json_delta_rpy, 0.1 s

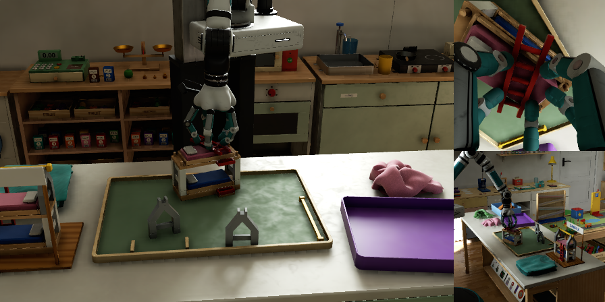R 467 -238 143, 1 -6 -100, 31 95 -5, 48, tips 0 -40 146, 28 -6 145, 16 22 145, -14 25 145, -37 -13 146. Base. Camera 1607 -716 703, -82 37 -43, 41 91 0

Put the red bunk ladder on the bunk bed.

{"arm": {"grip": 0.54, "thumb": {"thumb_x": 0.0, "thumb_y": -0.9, "thumb_z": -0.5}, "index": {"index_x": 0.4, "index_y": -1.1, "index_z": 0.2}, "ring": {"ring_x": -1.6, "ring_y": 0.7, "ring_z": -0.4}}}
